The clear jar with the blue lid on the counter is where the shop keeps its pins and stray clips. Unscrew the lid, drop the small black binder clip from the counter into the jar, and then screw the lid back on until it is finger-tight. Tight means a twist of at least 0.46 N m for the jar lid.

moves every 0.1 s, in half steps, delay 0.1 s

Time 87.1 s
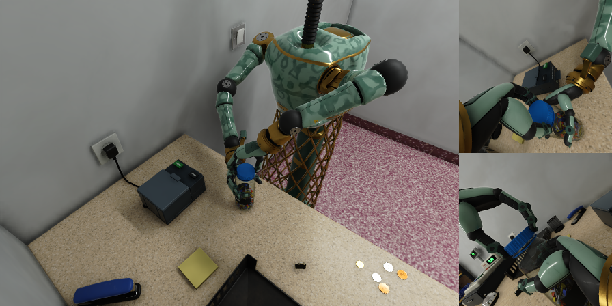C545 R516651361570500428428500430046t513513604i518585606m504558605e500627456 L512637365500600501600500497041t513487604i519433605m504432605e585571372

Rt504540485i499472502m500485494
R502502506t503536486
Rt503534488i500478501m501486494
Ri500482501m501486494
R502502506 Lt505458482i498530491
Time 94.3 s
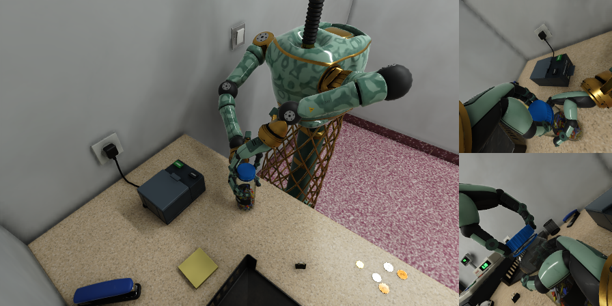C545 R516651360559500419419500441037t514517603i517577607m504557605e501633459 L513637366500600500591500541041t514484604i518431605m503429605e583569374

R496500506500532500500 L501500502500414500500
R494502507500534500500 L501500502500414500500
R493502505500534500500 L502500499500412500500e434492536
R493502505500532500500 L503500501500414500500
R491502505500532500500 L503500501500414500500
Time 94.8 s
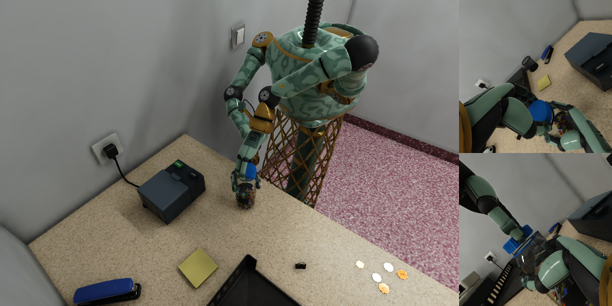C545 R515651359532500405405500468037t513517603i518577607m504556605e507637456 L512636366500600500532500595041t515484604i518431605m503430605e567564385

R491502505500532500500 L503500501500414500500
R491502505500528500500 L503502503502426499500t501459482e448524516
R492502507500522500500 L503502503502446499500
R494502507500514500500 L505498502502468499500
L504492505502486499500
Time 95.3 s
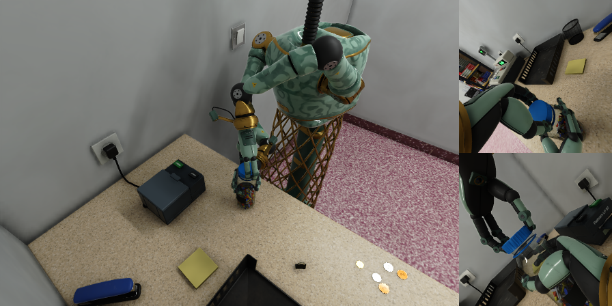C545 R514651359509500400400500491037t513517603i518577607m504556605e515639453 L512636365499600499469500595041t516485604i518432605m503430605e555567390

L504492505t499458482
R494502507t502533490i499485501m500490497
hold
hold
L507486502
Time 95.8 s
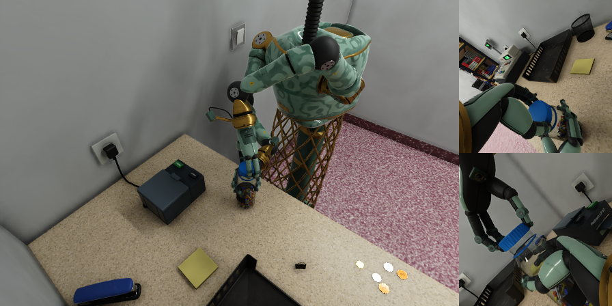C545 R514651359508500400400500492037t513517603i518576607m504557605e515639453 L512635365499600499465500594041t514485605i518432605m503430605e555567391

L514472497502504499500
L530478482502516499500
L549492466500528500500e562486466
L559510458500534500500e572492458
L557526459499536498500t507459482e566502460
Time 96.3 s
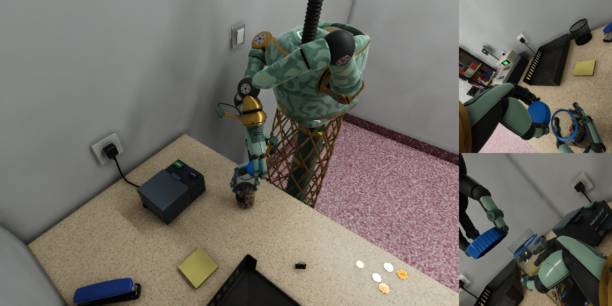C545 R513651360508500400400500492037t513517603i517576607m504557605e515639453 L520631359499600500480500598041t509485604i518432605m503429605e569563385

L545540468499536498500
L534554476500534500500
L529568480500534500500
L528578483499534498500
L528586483499536498500e517548455
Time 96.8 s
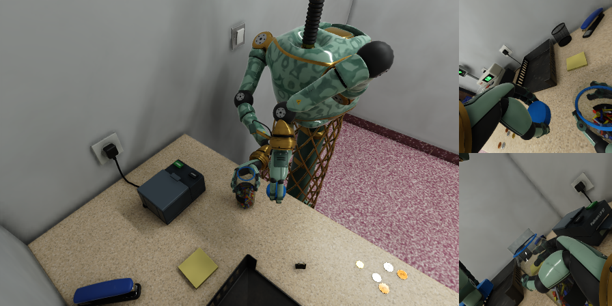C545 R513651360508500400400500492037t513517603i518576607m504557605e514639453 L531646350500600500514500599041t510485604i518432605m503429605e579568376

L525588482500536500500t508458482
L522582485501532502500
L517574489498528501500
L509560496498520501500
L503546501498512501500
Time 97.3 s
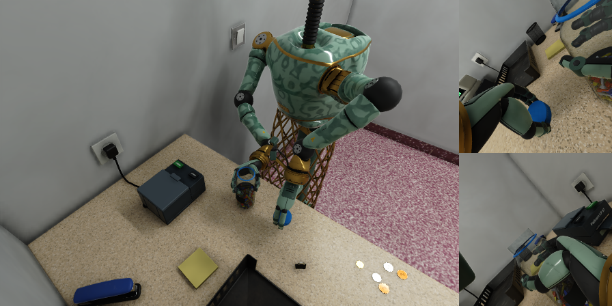C545 R513651359508500400400500492037t513517603i518576607m504557605e514639453 L537668346500600500543500590041t513485604i518432605m503430605e583583365

L501530502498506501500
L501520502t503467489i499522495m501513497
L501510502t501488498i500508499m500505499
L499500503500500500500t500501500i500499500m500499500
Lt500502500i500498500m500498500
